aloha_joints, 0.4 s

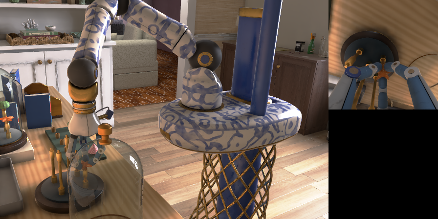R joints -143 -57 -120 110 -63 54 -27, 493 60 108, 0 0 -100, 11 99 0, 15, tips 0 -11 146, 9 5 146, -22 12 146. Torso joints 586. Base. Camera 731 856 547, -49 -81 -33, -86 51 4
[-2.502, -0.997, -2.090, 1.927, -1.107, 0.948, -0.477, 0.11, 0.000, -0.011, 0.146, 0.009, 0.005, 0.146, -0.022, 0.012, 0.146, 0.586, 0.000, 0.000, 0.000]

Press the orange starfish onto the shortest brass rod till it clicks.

[-2.502, -0.997, -2.091, 1.926, -1.107, 0.948, -0.477, 0.15, 0.000, -0.014, 0.146, 0.012, 0.008, 0.146, -0.025, 0.013, 0.146, 0.586, 0.000, 0.000, 0.000]
